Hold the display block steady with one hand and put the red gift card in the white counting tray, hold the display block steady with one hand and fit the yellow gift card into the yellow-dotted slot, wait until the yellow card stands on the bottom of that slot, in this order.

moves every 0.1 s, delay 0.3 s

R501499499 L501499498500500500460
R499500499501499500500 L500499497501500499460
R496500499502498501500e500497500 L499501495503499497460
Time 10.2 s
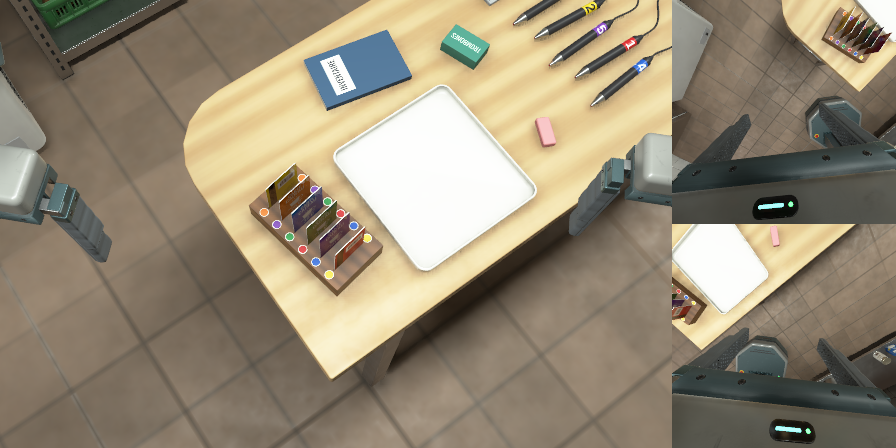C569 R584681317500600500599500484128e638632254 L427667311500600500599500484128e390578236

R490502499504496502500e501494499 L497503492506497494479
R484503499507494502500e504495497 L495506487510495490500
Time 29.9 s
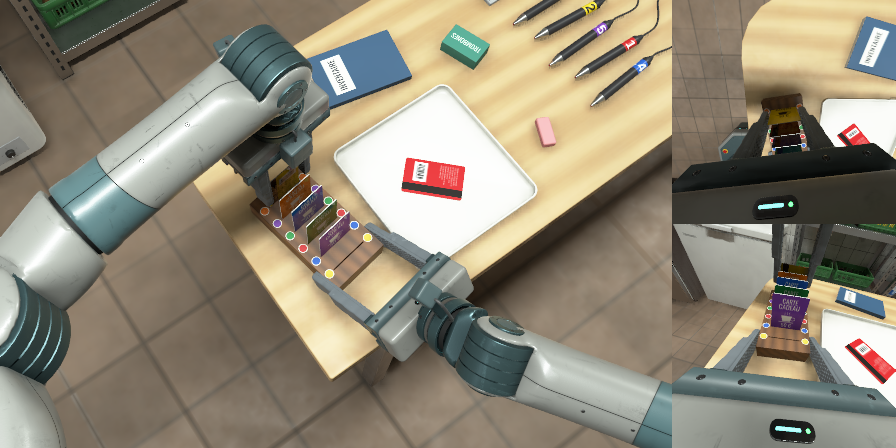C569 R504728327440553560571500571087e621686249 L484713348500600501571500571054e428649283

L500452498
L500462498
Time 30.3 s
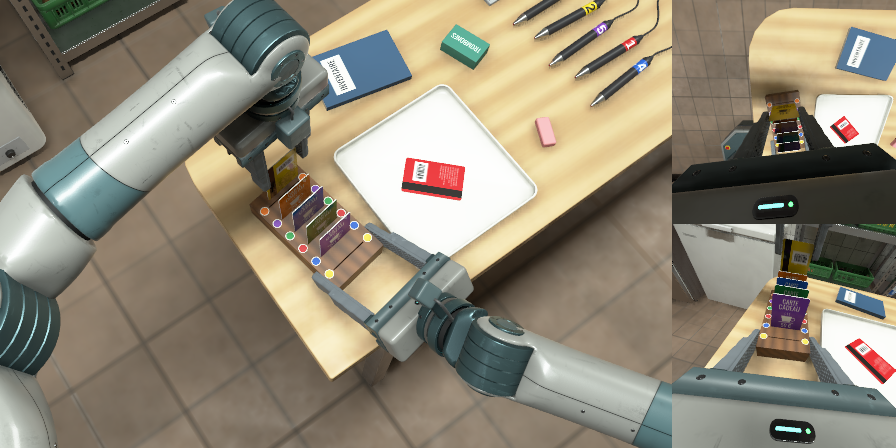C569 R504728327440553560571500571087e621686249 L484697348500600501571499571054e428642284

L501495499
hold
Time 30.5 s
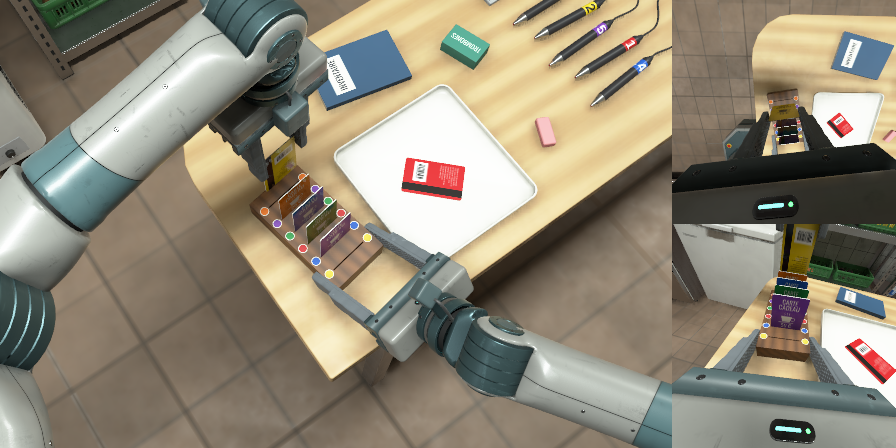C569 R504728327440553560571500571087e621686249 L484694348500600501571499571054e428639284

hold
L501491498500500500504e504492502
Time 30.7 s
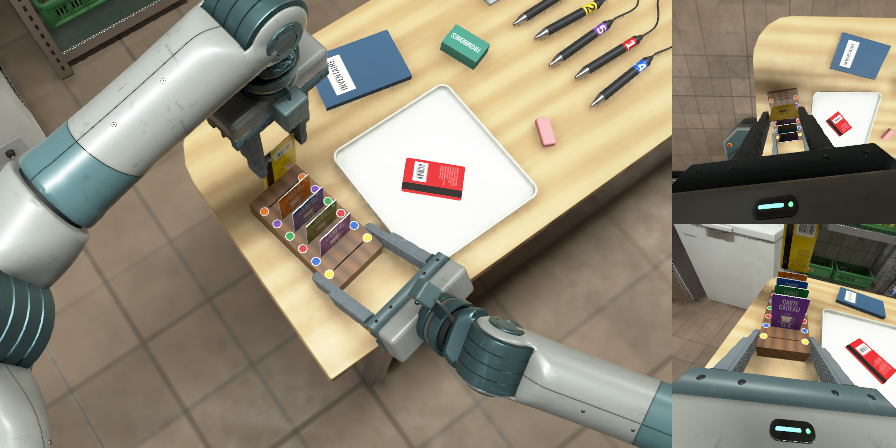C569 R504728327440553560571500571087e621686249 L484693348500600501571500571054e428639284

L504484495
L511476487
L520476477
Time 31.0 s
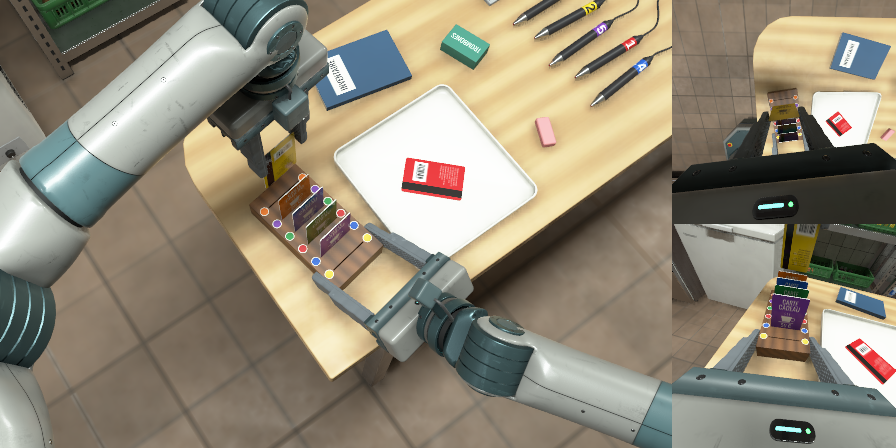C569 R504728327440553560571500571087e621686249 L484693348500600501571500571054e428638284

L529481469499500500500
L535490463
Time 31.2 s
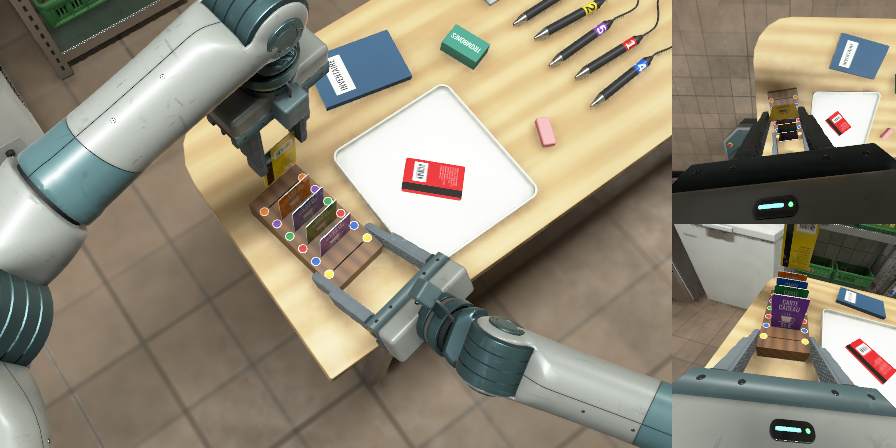C569 R504728327440553560571500571087e621686249 L485690347500600501571500571054e428636284

L537496460e509500504
Re499499501 L537500461e508493503
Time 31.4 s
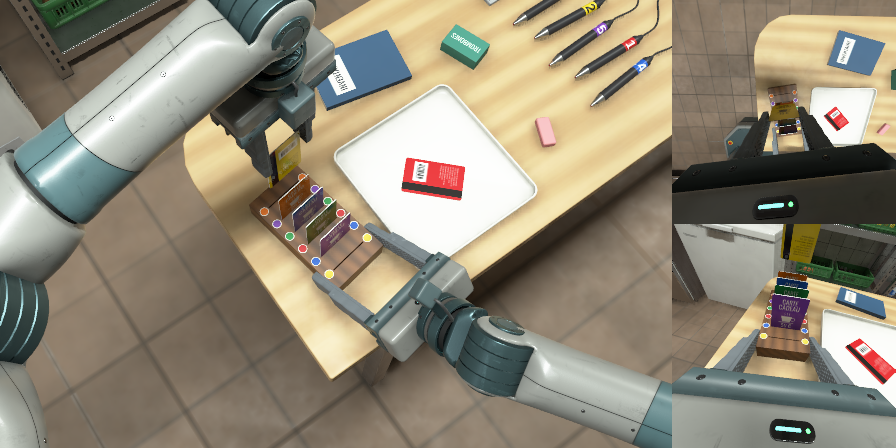C569 R504728327440553560571500571087e621686249 L488686344500600501571499571053e428635284

L531508466500500499500e505496502
L524517473e503503501
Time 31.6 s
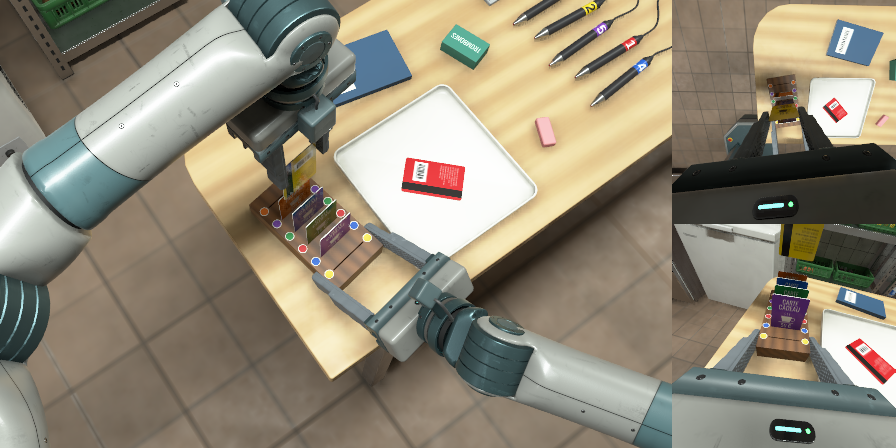C569 R504728327440553560571500571087e621686249 L494685338500600500571500571053e430635285

L515528483501500498500
L507534492
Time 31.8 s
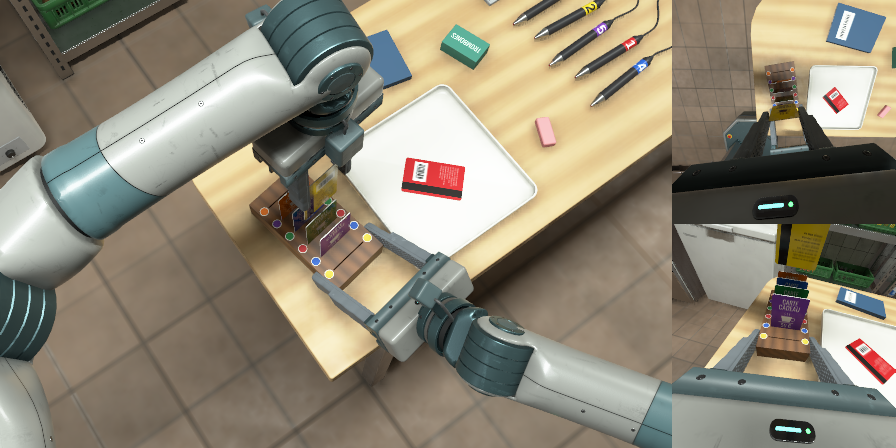C569 R504728327440553560571500571087e621686249 L500685331500600500571500571053e431633285

L503538498501500498500
L501538499502500498500
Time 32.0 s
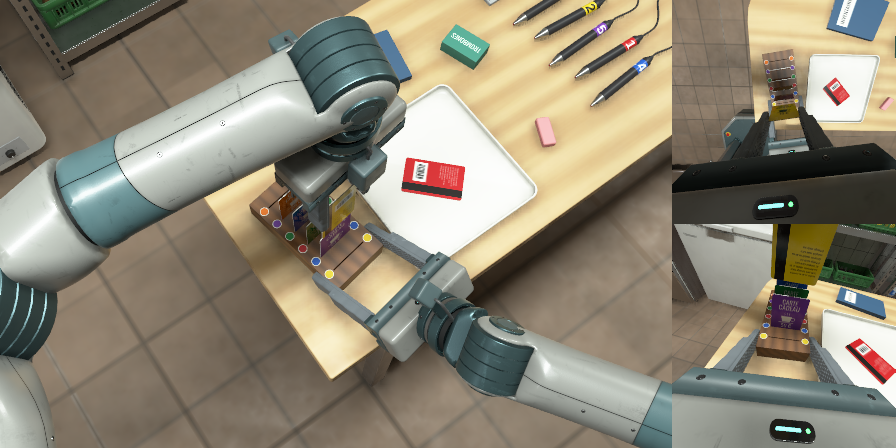C569 R504728327440553560571500571087e621686249 L505690326500600501571499571053e431635285

L501533499
L501526499
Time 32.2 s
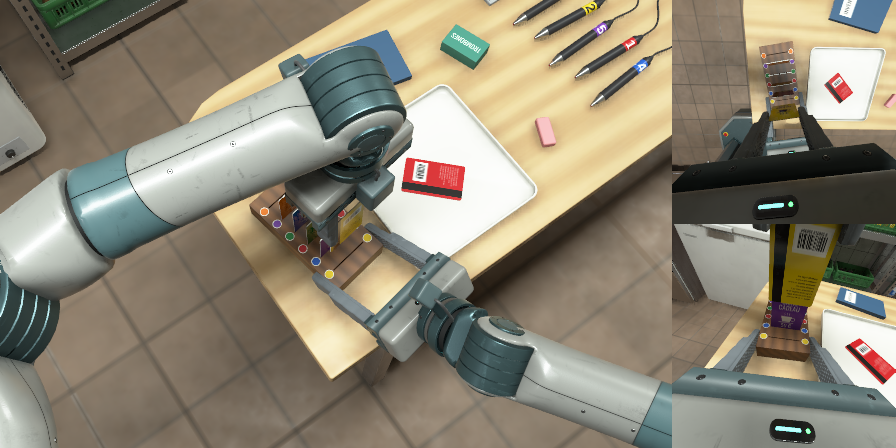C569 R504728327440553560571500571087e621686249 L505694326501600501571498571053e430639285

L501518499
L501511499
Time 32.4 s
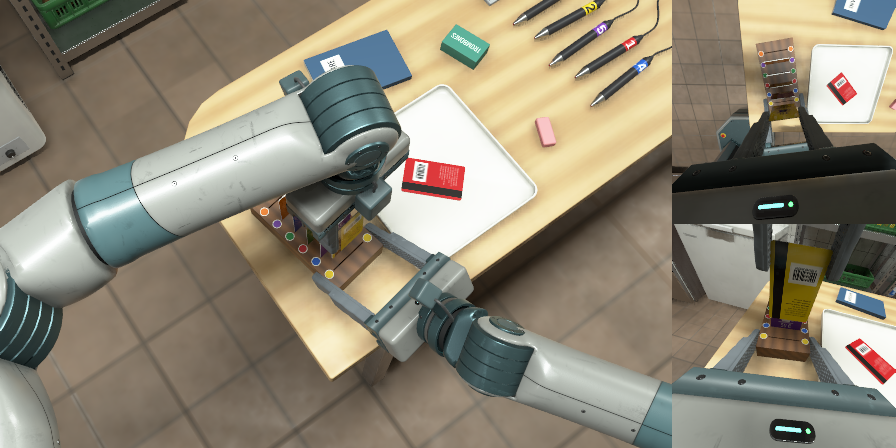C569 R504728327440553560571500571087e621686249 L505701326502600502571497571053e429642284

hold
L500501498
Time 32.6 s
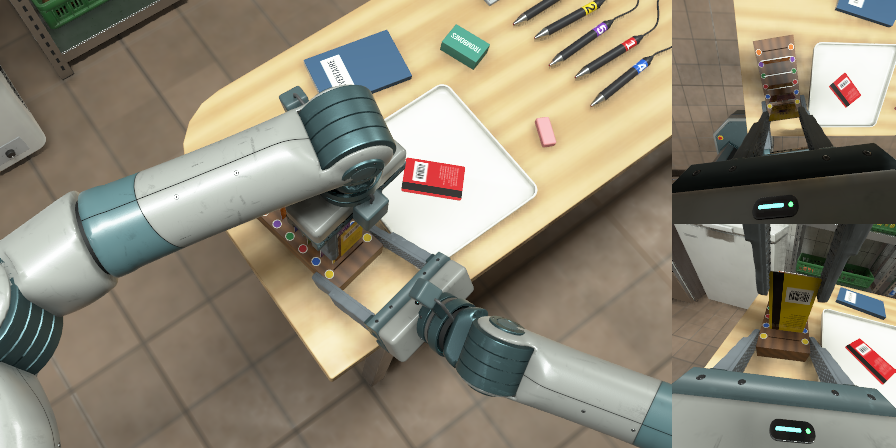C569 R504728327440553560571500571087e621686249 L505706326503600503571496571053e429645284

hold
hold
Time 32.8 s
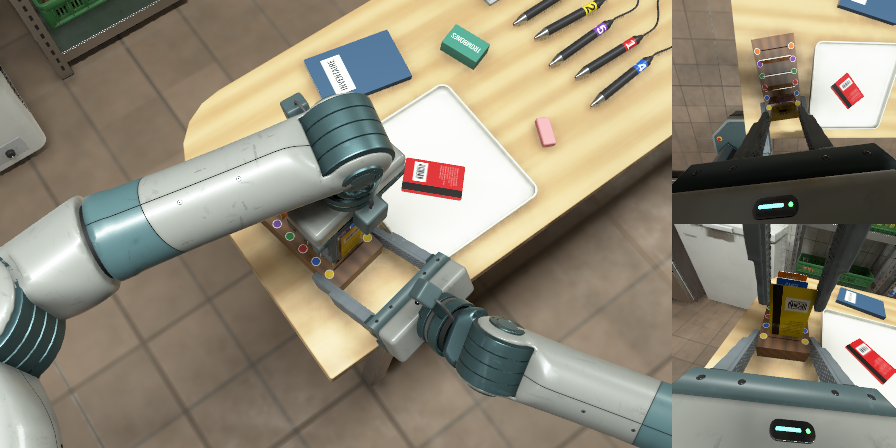C569 R504728327440553560571500571087e621686249 L505708326503600503571496571053e429645284

hold
hold
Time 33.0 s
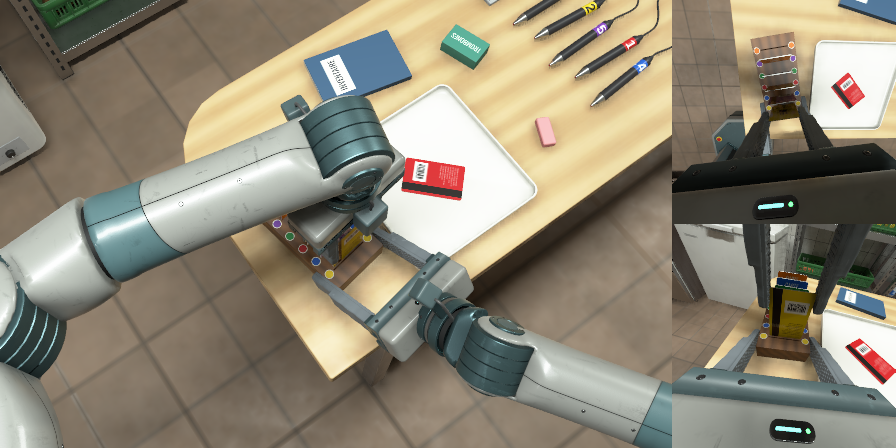C569 R504728327440553560571500571087e621686249 L505708326503600503571496571053e428646284

L501500499
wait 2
L500499499
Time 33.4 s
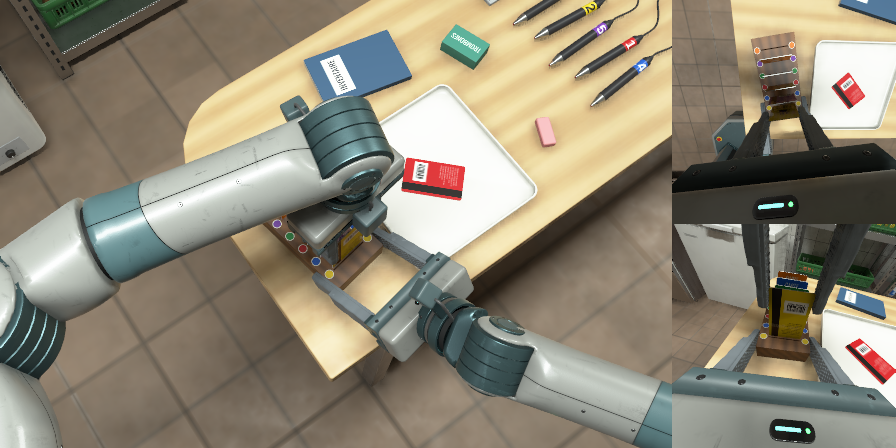C569 R504728327440553560571500571087e621686249 L505708326503600503571496571053e428646284

hold
L499499499
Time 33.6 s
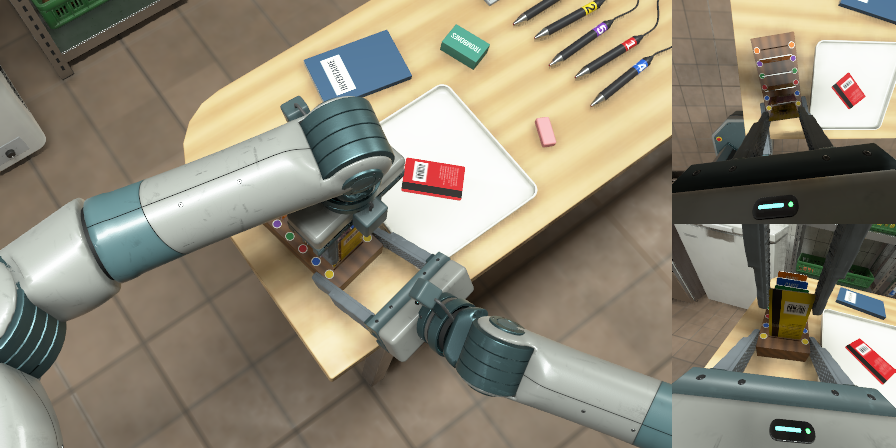C569 R504728327440553560571500571087e621686249 L505708326503600503571496571053e429646284

hold
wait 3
L500500499
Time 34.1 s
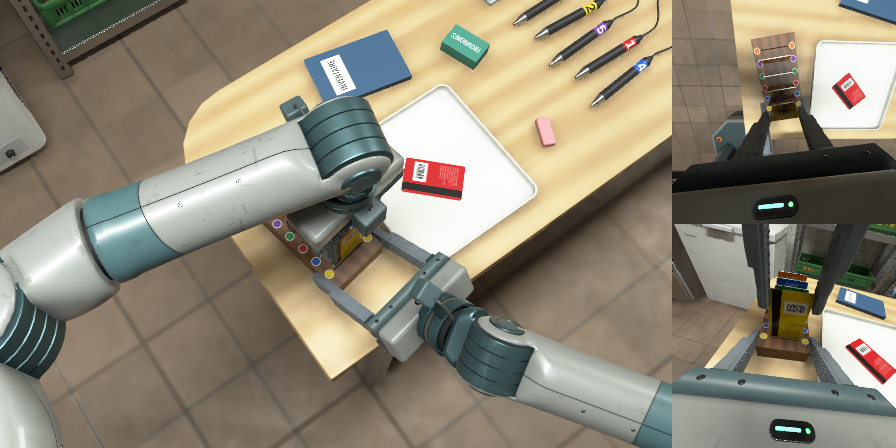C569 R504728327440553560571500571087e621686249 L505708326503600503571496571053e428646284

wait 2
L501500498501500500500
L502499497
L503499496
hold
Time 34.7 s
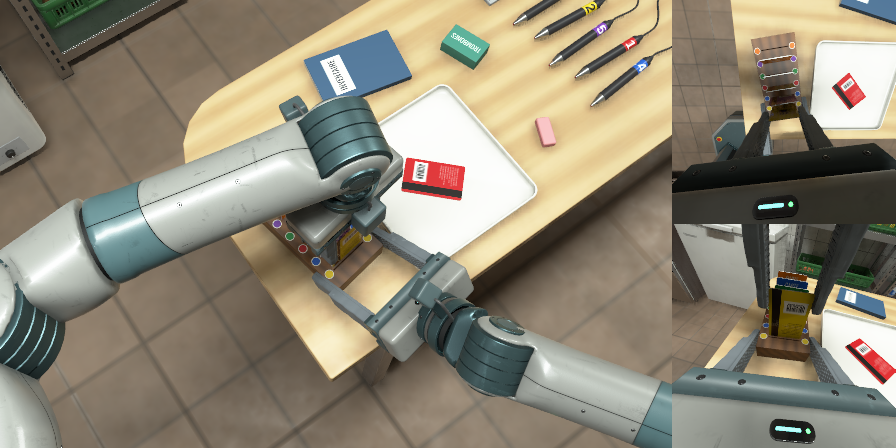C569 R504728327440553560571500571087e621686249 L505708326503600503571496571053e428646284

L503500497500500499500
hold
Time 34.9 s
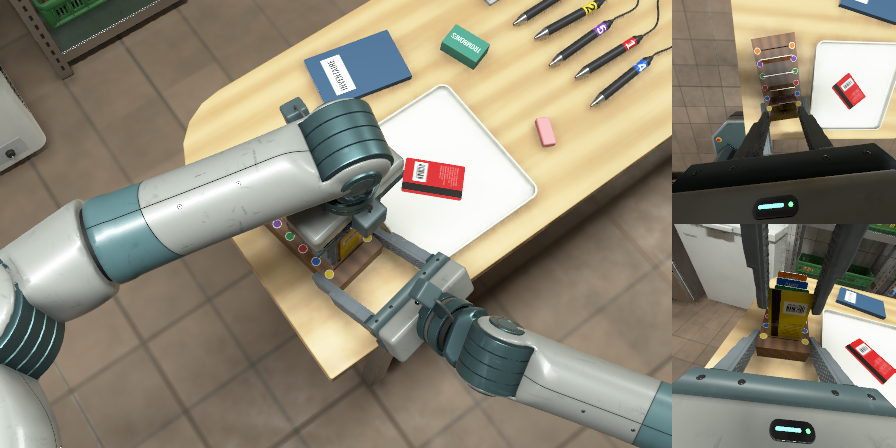C569 R504728327440553560571500571087e621686249 L505708325503600504571496571053e428646284

hold
L500499499
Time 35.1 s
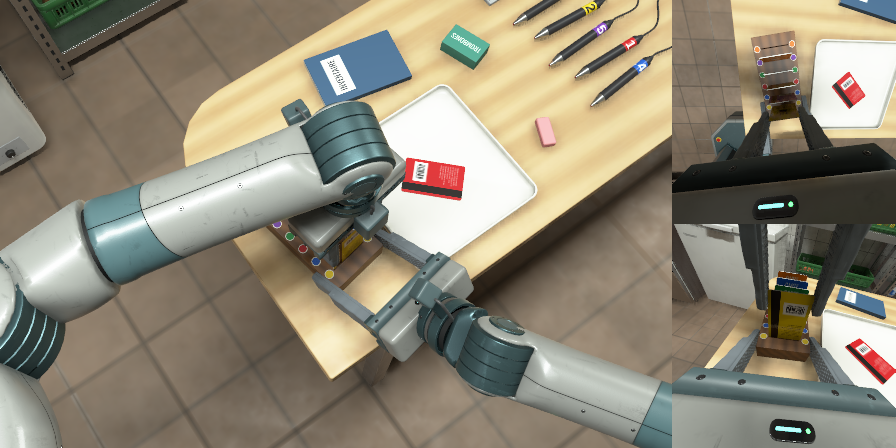C569 R504728327440553560571500571087e621686249 L506708325503600504571496571053e428646284

L499499500
hold
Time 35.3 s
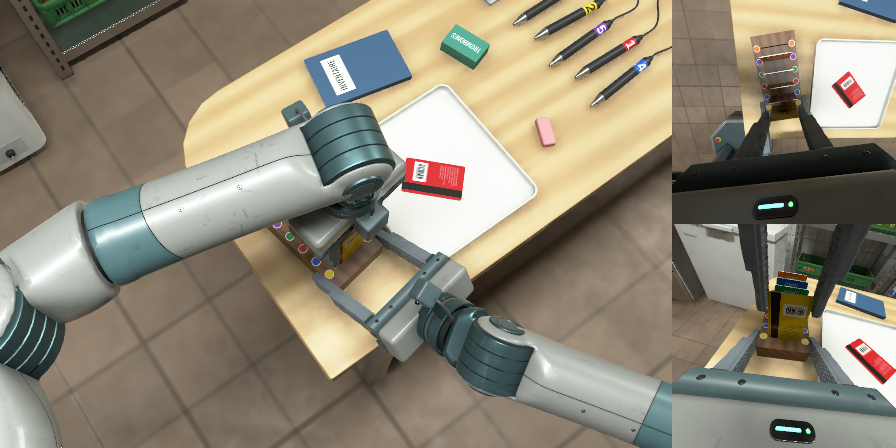C569 R504728327440553560571500571087e621686249 L506708325503600504571495571053e428646284

L498500499
L499501498500500501500
L500502499499500503500
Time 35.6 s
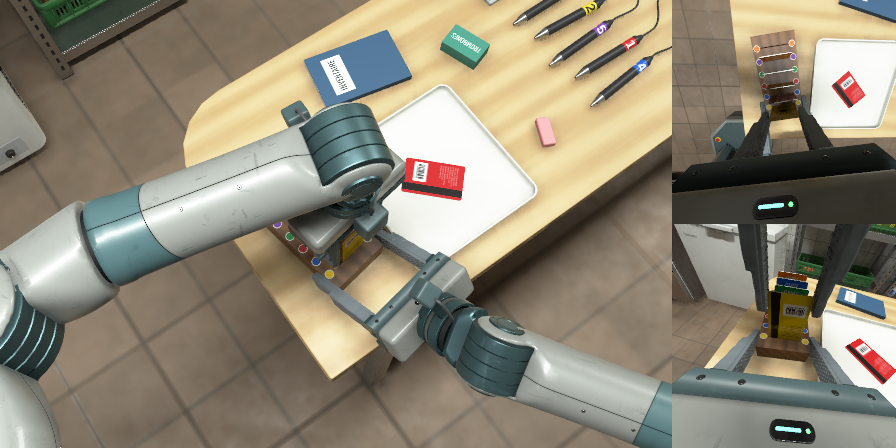C569 R504728327440553560571500571087e621686249 L506708325503600503571495570053e428646283

L502502500497500504500
L502502500
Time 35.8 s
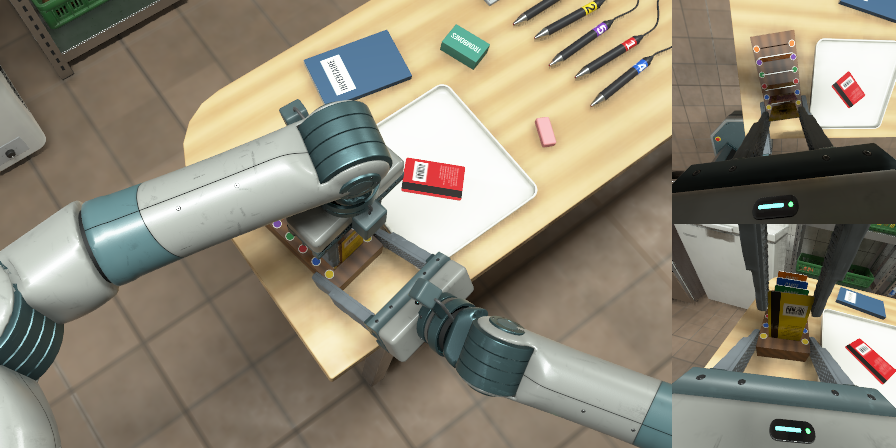C569 R504728327440553560571500571087e621686249 L505709325504600503571495571053e428646283

R501499499
hold
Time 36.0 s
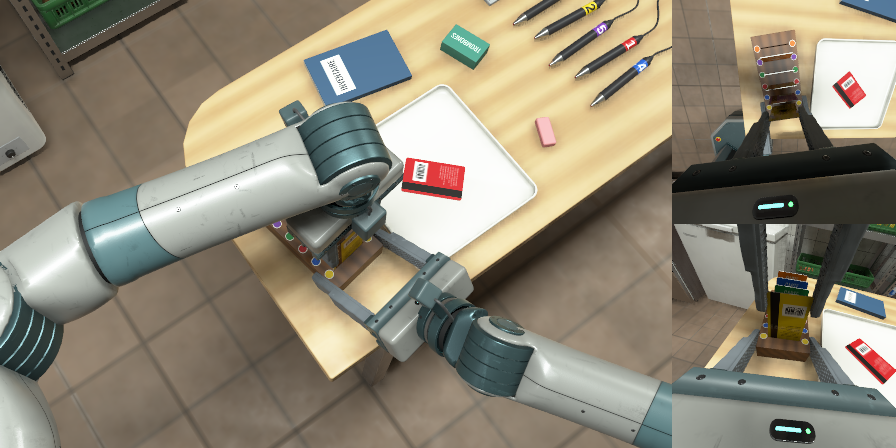C569 R504728327440553560571500571087e621686249 L505709325502600503571496571053e429646284

hold
L500503499
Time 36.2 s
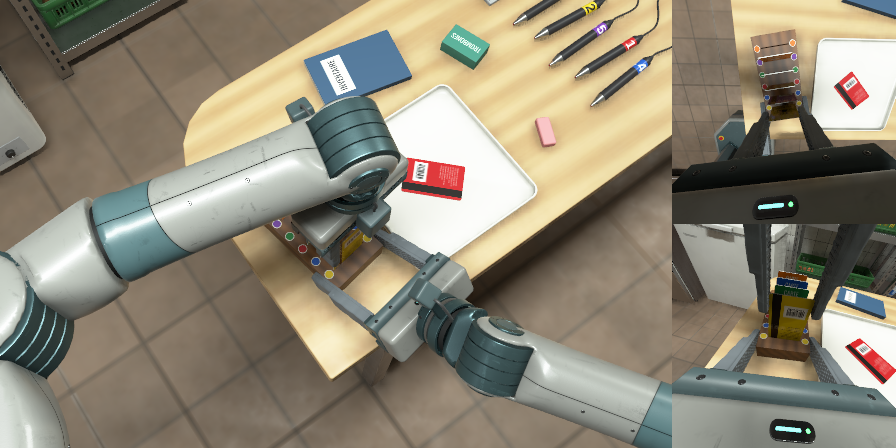C569 R504728327440553560571500571087e621686249 L506710326500600501571500571053e431646284

L501507499
L501509499
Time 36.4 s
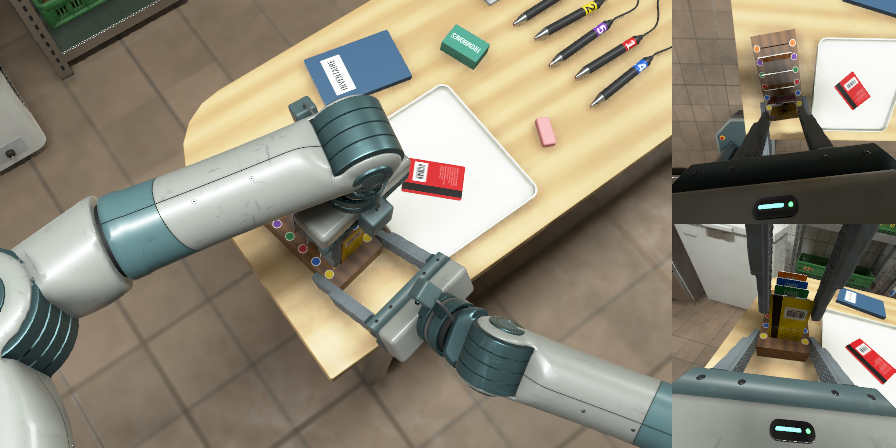C569 R504728327440553560571500571087e621686249 L506710326500600501571499571053e431646284

L501508499
L500505499
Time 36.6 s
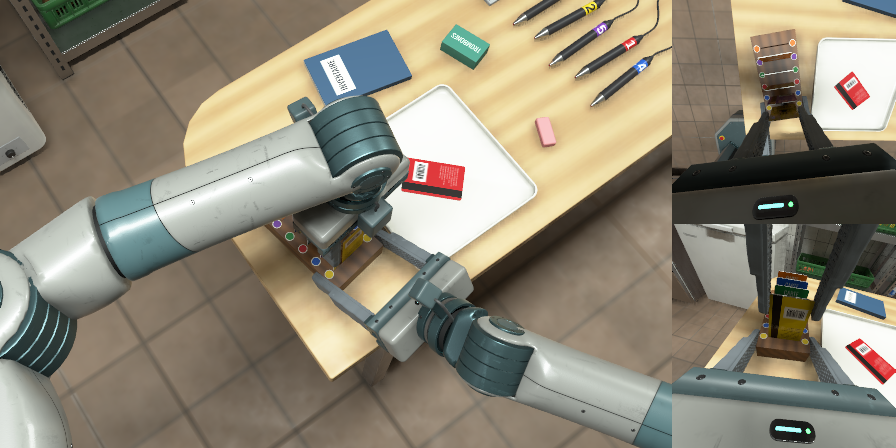C569 R504728327440553560571500571087e621686249 L506710326500600501571499571053e431647284

L500503499500500500521
hold
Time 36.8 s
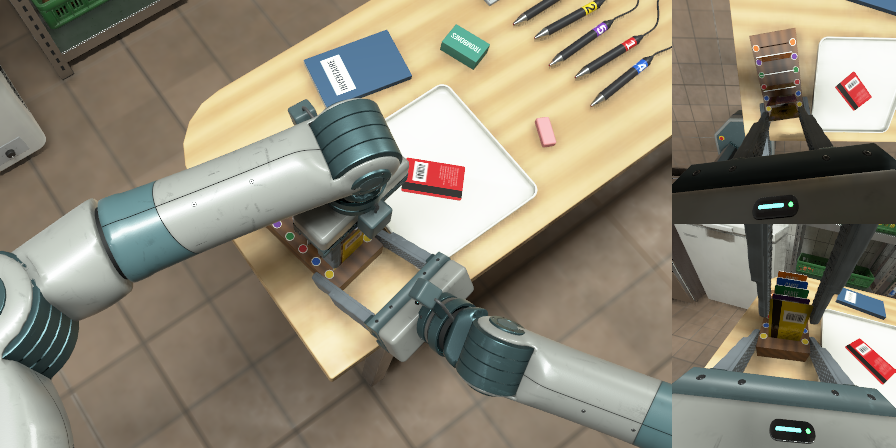C569 R504728327440553560570500571087e621686249 L506712326500600501571499571053e431648284

hold
hold
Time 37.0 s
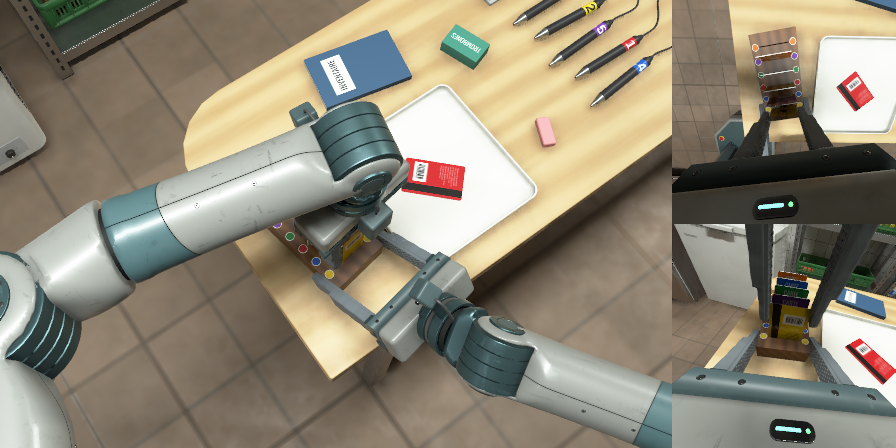C569 R504728327440553560570500571087e621686249 L506713326500600500571500571053e431648284

hold
hold
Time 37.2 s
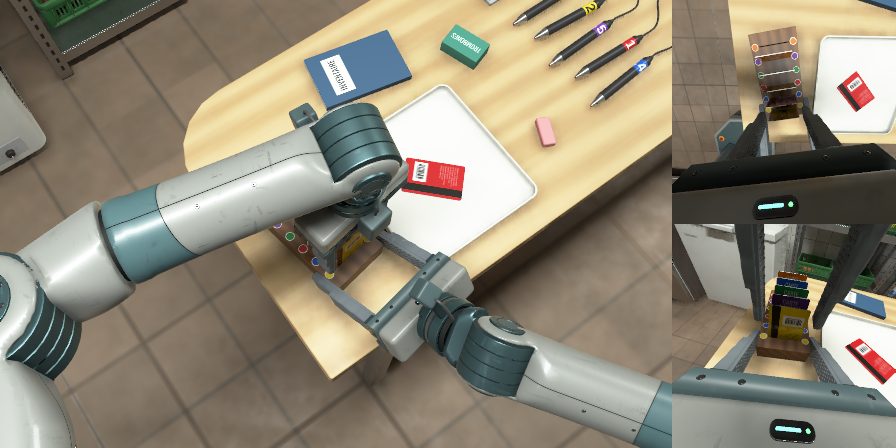C569 R504728327440553560570500571087e621686249 L506713326500600500571500571074e431648284

R500499499500500500516 L501491499
L501482499e502489502
L501466499e503481503
L500453498e502474503
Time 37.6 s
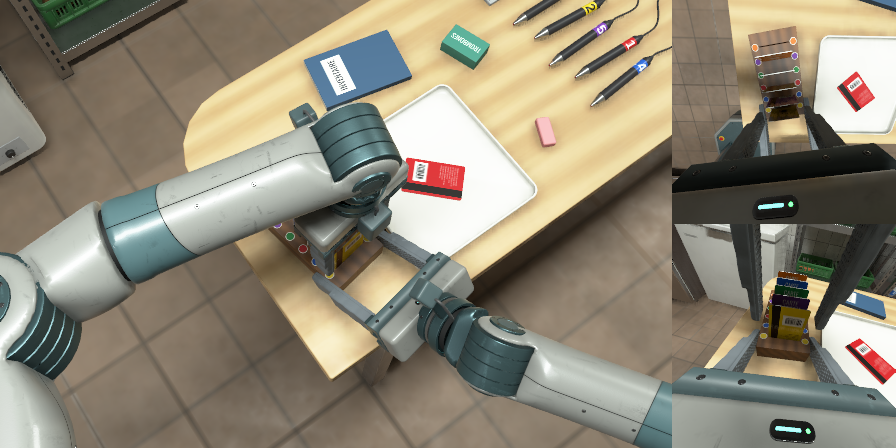C569 R504728327440553560570500571099e621686249 L506713326500600500571500571074e431648284

L500443498e503471503
R501498498 L500442498e504469503
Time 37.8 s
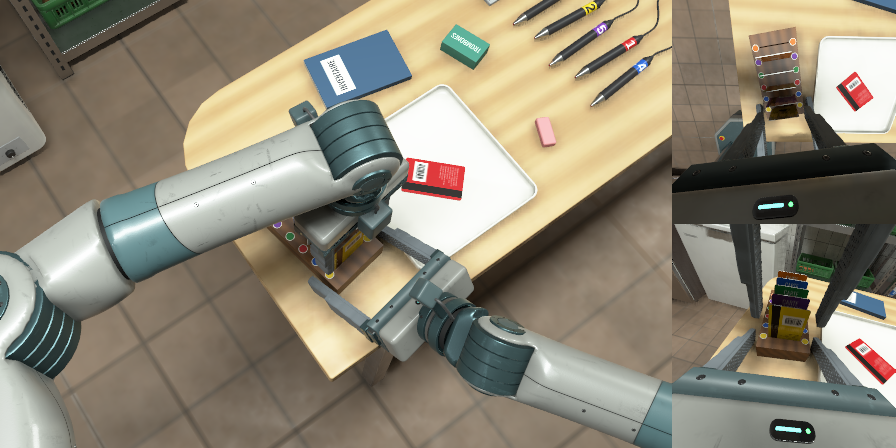C569 R504728327440553560570500571103e621686249 L506710326500600500571500571074e431645285

R503494497 L500452498e504477502
R505488495 L501465499e506482501
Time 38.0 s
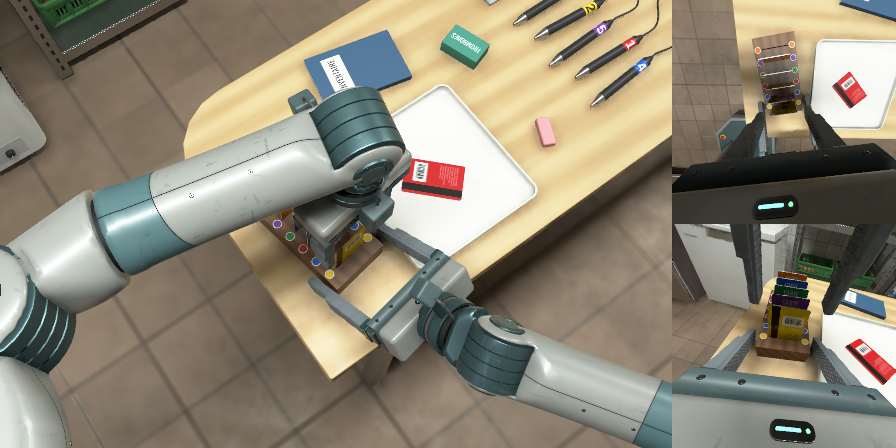C569 R504728327440553560570500571103e621686249 L506702326500600501571499571074e431640285

R509477490 L500481498
R512468486
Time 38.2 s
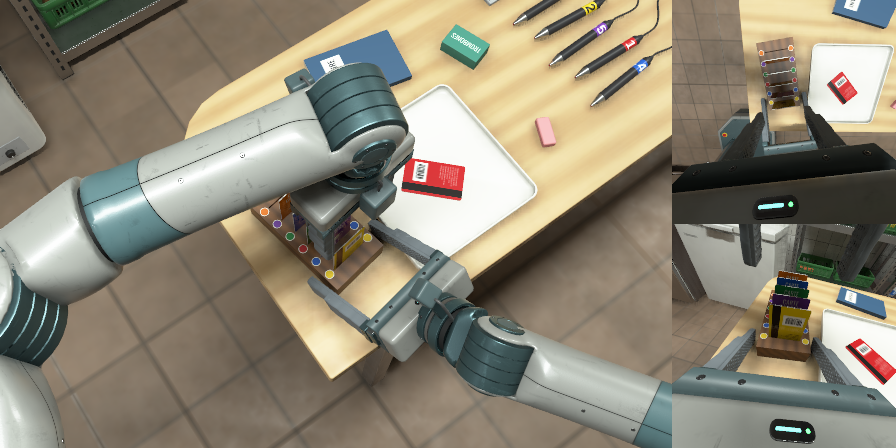C569 R504728327440553560570500571103e621686249 L506692326500600501571499571074e431635285

R515461484 L500497499
R515460484
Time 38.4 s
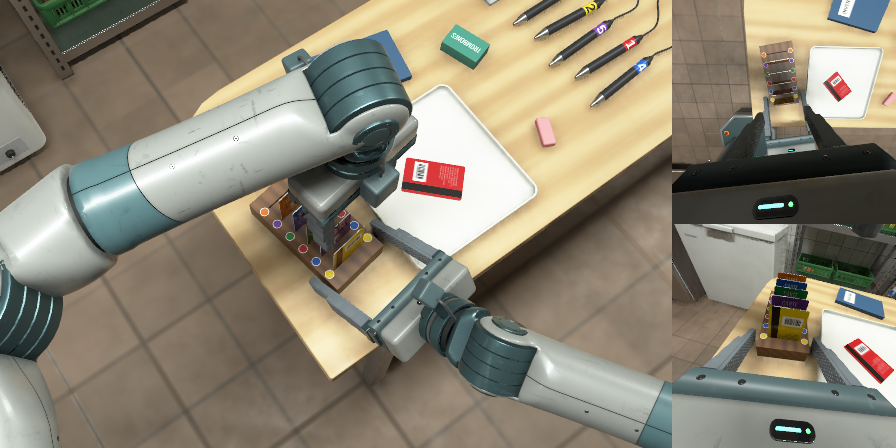C569 R505725326440553560570500571103e623685249 L506686326500600501571499571074e432633285

R512467486
R509477490
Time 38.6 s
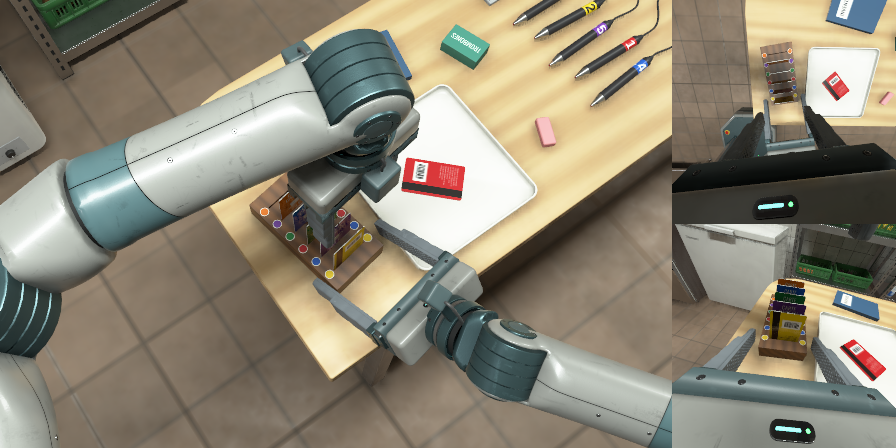C569 R507720324440553560571500571103e626682249 L506686326500600500571499571074e432633285

R505488494
R502494497
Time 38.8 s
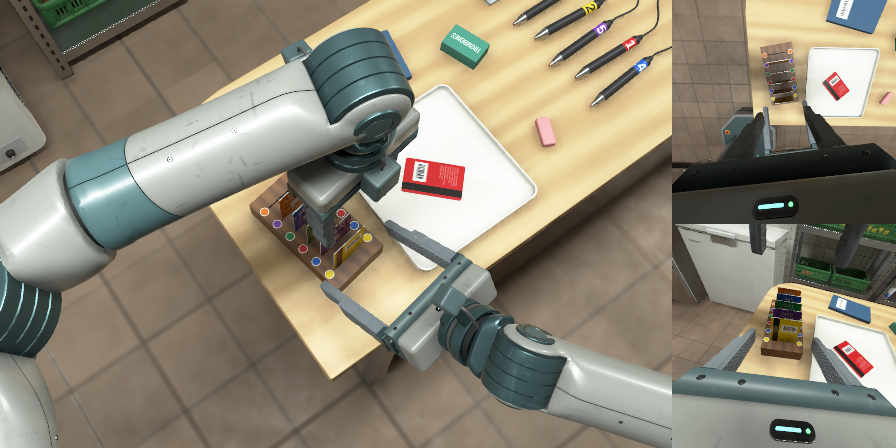C569 R510714322440553560571500571103e630678249 L506686326500600500571500571074e432633285

hold
hold
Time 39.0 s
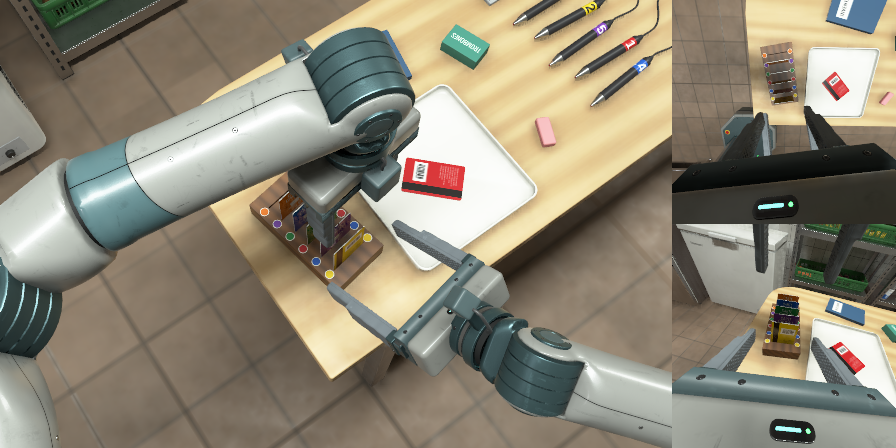C569 R511710320440553560571500571103e631677249 L506686326500600500571500571074e432633285

hold
hold
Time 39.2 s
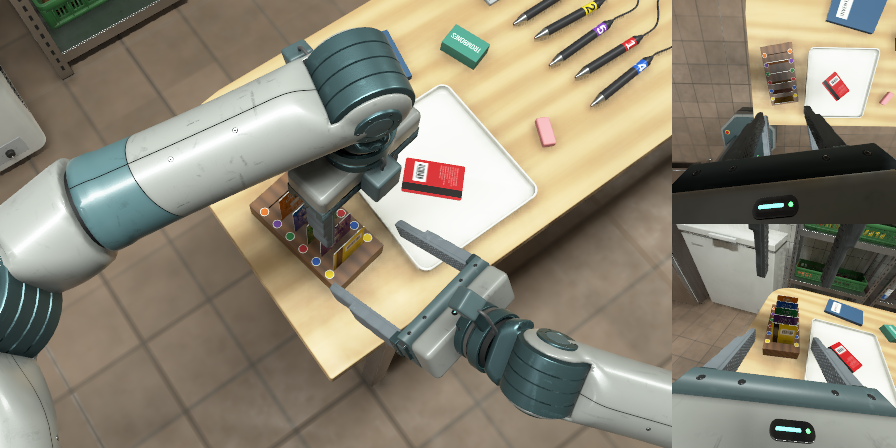C569 R512710320440553560571500571103e631676249 L506686326500600500571500571074e432633285

hold
hold
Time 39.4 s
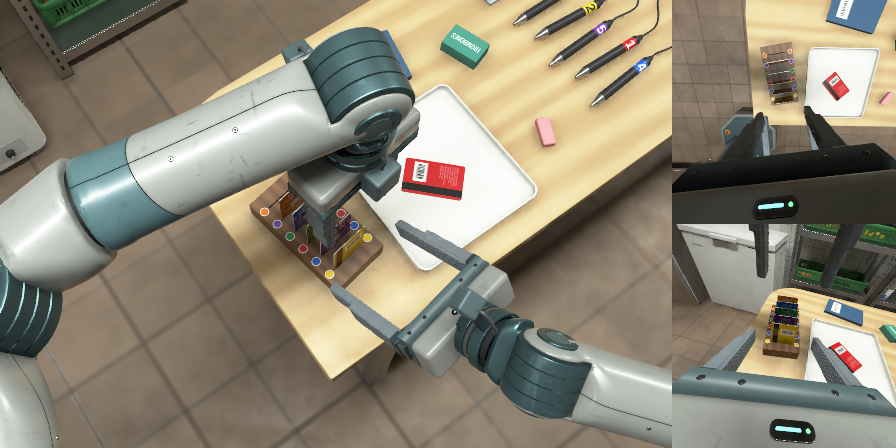C569 R512709320440553560570500571103e631676249 L506686326500600500571500571074e432633285

hold
hold
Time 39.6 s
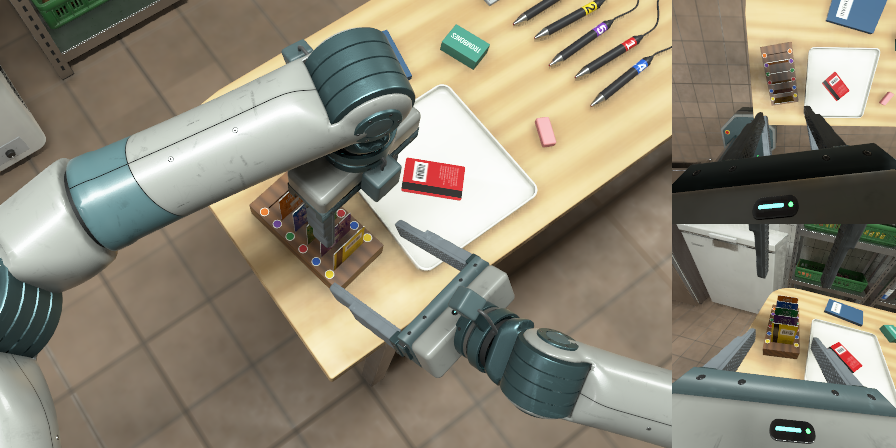C569 R512709320440553560570500571103e631676249 L506686326500600500571500571074e432633285

hold
hold
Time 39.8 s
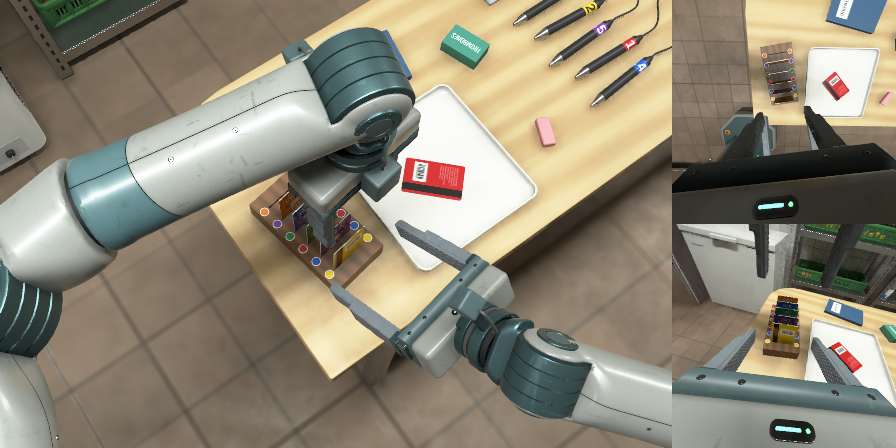C569 R512709320440553560570500571103e631676249 L506686326500600500571500571074e432633285

hold
hold
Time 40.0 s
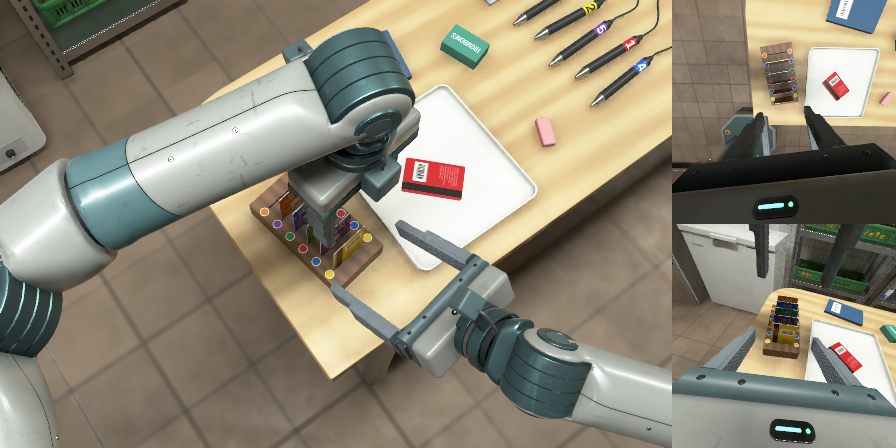C569 R512709320440553560570500571103e631676249 L506686326500600500571500571074e432633285

hold
hold
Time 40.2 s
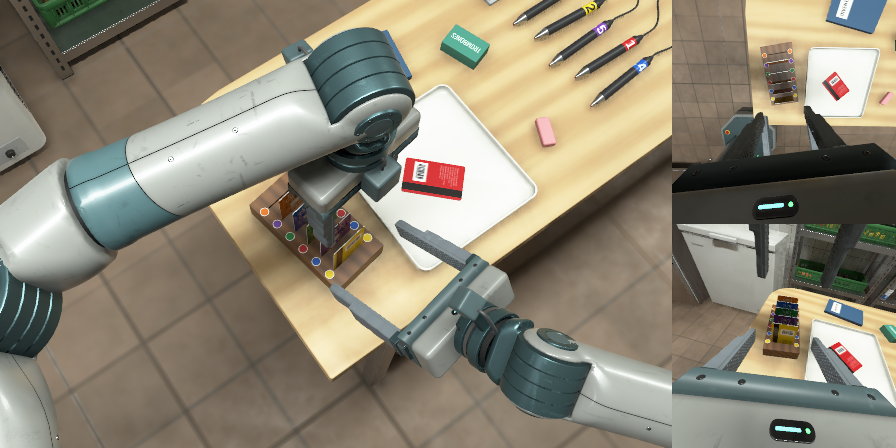C569 R512709320440553560570500571103e631676249 L506686326500600500571500571074e432633285

hold
hold
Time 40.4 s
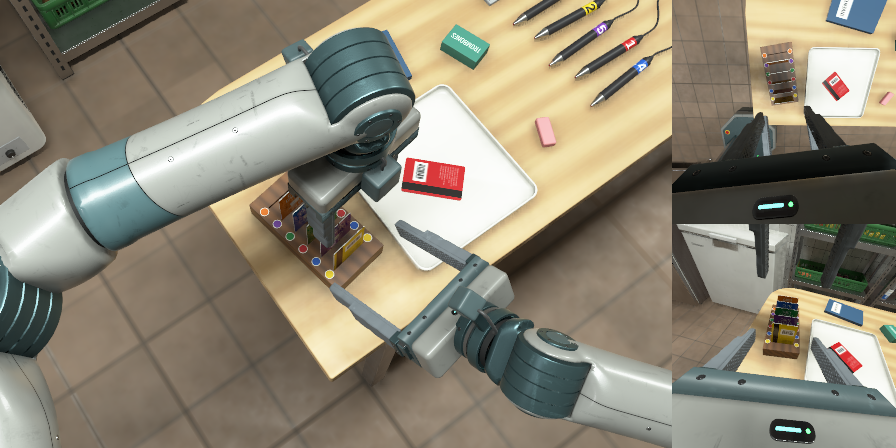C569 R512709320440553560570500571103e631676249 L506686326500600500571500571074e432633285

hold
hold
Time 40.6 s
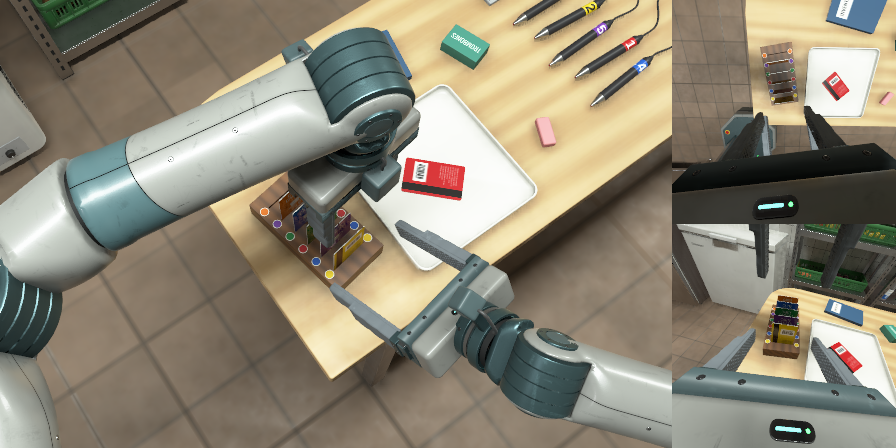C569 R512709320440553560570500571103e631676249 L506686326500600500571500571074e432633285

done
